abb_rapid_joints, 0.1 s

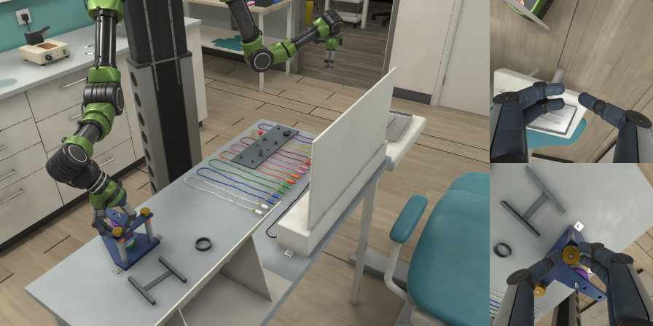R joints 32 35 61 40 -99 88, 614 -471 137, 0 0 -100, -41 -91 0, 22, tips 0 -21 146, 12 18 147, -12 18 147. L joints 74 13 102 -30 -89 -134, 164 708 181, 0 0 -100, -60 80 0, 17, tips 0 18 130, 12 -17 131, -12 -16 130. Torso joints 756. Base. Camera 1532 -634 909, -71 44 -55, 55 84 -3
T_ROB_R: MoveAbsJ [32.1,35.4,60.5,40.2,-99.5,87.9], vmax, fine, tool0;
T_ROB_R: g_MoveTo 22.1;
T_ROB_R: Set_thumb [0.0,-21.1,145.5];
T_ROB_R: Set_index [11.5,18.3,146.7];
T_ROB_R: Set_middle [-11.5,17.9,147.2];
T_ROB_L: MoveAbsJ [74.3,13.3,102.2,-30.3,-88.8,-134.2], vmax, fine, tool0;
T_ROB_L: g_MoveTo 17.2;
T_ROB_L: Set_thumb [0.0,17.8,129.7];
T_ROB_L: Set_index [11.5,-17.1,131.3];
T_ROB_L: Set_middle [-11.5,-15.9,130.2];
Set_torso [756.2];
Set_base [0.0,0.0,0.0];

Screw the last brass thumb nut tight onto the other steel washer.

T_ROB_R: MoveAbsJ [31.6,28.1,72.7,36.0,-83.1,116.1], vmax, fine, tool0;
T_ROB_R: g_MoveTo 4.0;
T_ROB_R: Set_thumb [0.0,-9.1,140.5];
T_ROB_R: Set_index [11.5,7.3,142.7];
T_ROB_R: Set_middle [-11.5,4.9,142.2];
T_ROB_L: g_MoveTo 17.1;
T_ROB_L: Set_thumb [0.0,17.3,129.7];
T_ROB_L: Set_index [11.5,-17.6,131.2];
T_ROB_L: Set_middle [-11.5,-16.0,130.2];
